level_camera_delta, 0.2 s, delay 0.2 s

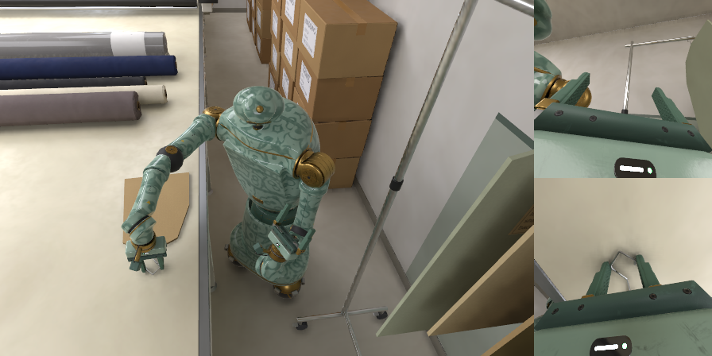R -329 948 605, -1 100 0, -98 -1 -20, 45. L 130 792 684, 41 -87 26, 54 -1 -84, 110. Camera 961, 3 67 74, 100 -4 0

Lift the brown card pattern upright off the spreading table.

R499474502495500499490 L500500500
